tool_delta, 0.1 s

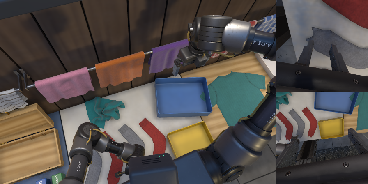R 200 677 413, 0 100 0, 92 0 39, 110. L -15 1231 76, 0 100 0, -9 0 100, 36. Camera 1284, 0 91 42, 100 0 0

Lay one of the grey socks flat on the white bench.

R500499500 L498496502500500500500
